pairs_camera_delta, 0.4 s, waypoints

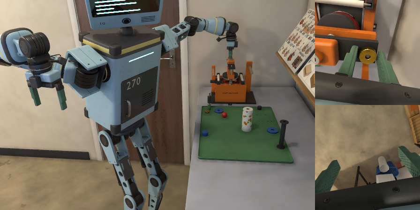R -375 -4 989, 8 90 43, 91 11 -40, 110. L 506 -327 1967, 7 90 43, 29 -43 86, 36. Base. Camera 1627, -7 -90 -43

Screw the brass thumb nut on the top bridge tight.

R: position x=+0 y=+0 z=+0 rotation rx=-0.1 ry=+0.0 rz=+0.0 | L: position x=+1 y=+2 z=+1 rotation rx=-3.7 ry=-49.4 rz=-23.4 | base forward=+0 left=+0 turn_left=+0.0
